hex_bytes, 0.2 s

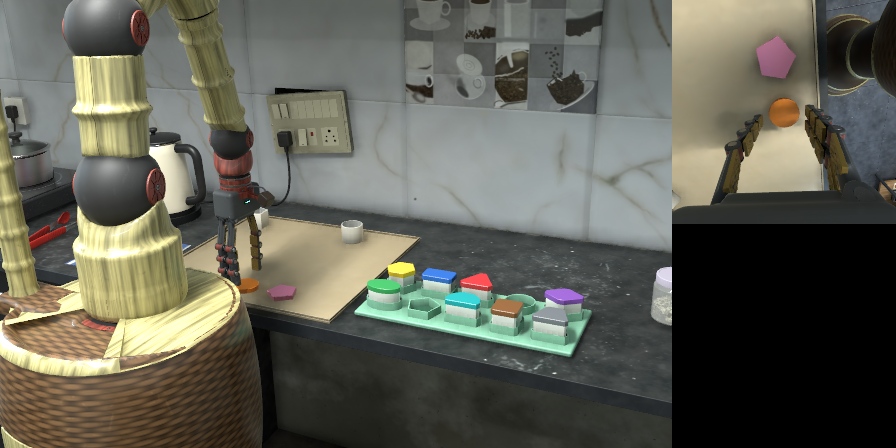R -225 658 1515, 0 100 -1, -56 -1 -83, 69. Camera 709, -2 35 94, 100 5 0

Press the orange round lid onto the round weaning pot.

8077FA7FB8008008007AA
